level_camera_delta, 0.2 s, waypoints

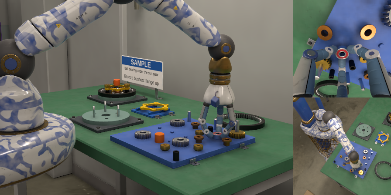R 208 369 1162, 0 100 1, -69 -1 73, 26, tips 0 -21 146, 18 11 146, -18 10 146. Base. Camera 1223, 0 22 98, 100 0 0

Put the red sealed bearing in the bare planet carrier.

R495476503500500500485t500515493i481489489m519489489 B500500500
